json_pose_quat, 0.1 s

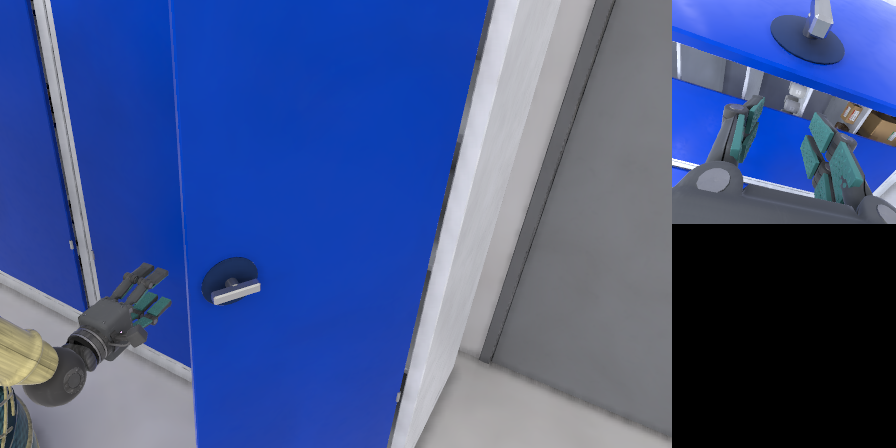R 665 -410 1001, 65 76 0, 2 -2 -100, 56. Camera 672 -1269 1723, 30 77 -56, 95 -30 9
{"arm": {"position": [0.665, -0.410, 1.001], "rotation": [0.659, -0.667, 0.235, -0.254], "gripper": 0.056}}

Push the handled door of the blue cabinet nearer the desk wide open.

{"arm": {"position": [0.676, -0.372, 1.002], "rotation": [0.642, -0.654, 0.274, -0.292]}}
